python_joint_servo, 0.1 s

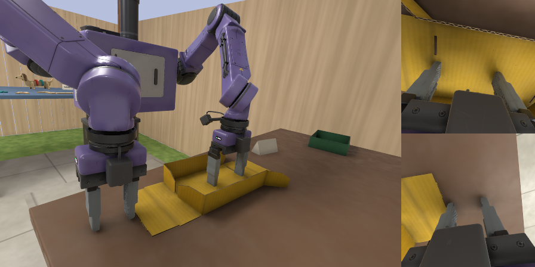R joints 131 39 29 108 -48 -64 69, 482 -251 15, 0 -2 -100, -14 -99 2, 46. L joints 129 -7 28 87 -10 -54 49, 512 34 14, 0 0 -100, -11 -99 0, 94. Torso joints 657. Base. Camera 772 -369 254, -65 71 -27, 72 69 10
right.servo_j([2.295, 0.684, 0.511, 1.883, -0.833, -1.125, 1.208])
right.gripper.move(0.046)
left.servo_j([2.250, -0.122, 0.496, 1.519, -0.181, -0.946, 0.859])
left.gripper.move(0.094)
torso.move(0.657)
base.move(0.000, 0.000, 0.000)

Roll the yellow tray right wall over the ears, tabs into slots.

right.servo_j([2.275, 0.653, 0.525, 1.866, -0.824, -1.117, 1.217])
left.servo_j([2.227, -0.130, 0.485, 1.508, -0.184, -0.930, 0.866])
